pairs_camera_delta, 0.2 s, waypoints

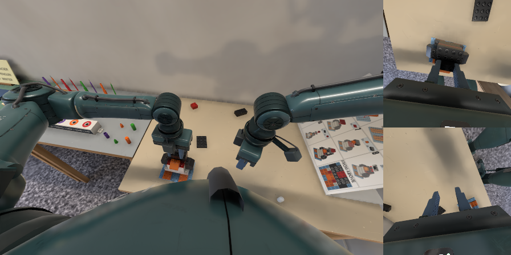R 161 101 450, 0 64 77, -49 67 -56, 39. L -55 92 498, 1 65 76, 97 16 -15, 31. Base. Head 10 50. Camera 560, 0 -64 -77

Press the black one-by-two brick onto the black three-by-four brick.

R: position x=+0 y=+0 z=+0 grip=+1 | L: position x=+0 y=+4 z=+4 grip=-30 | base forward=+0 left=+0 turn_left=+0.0
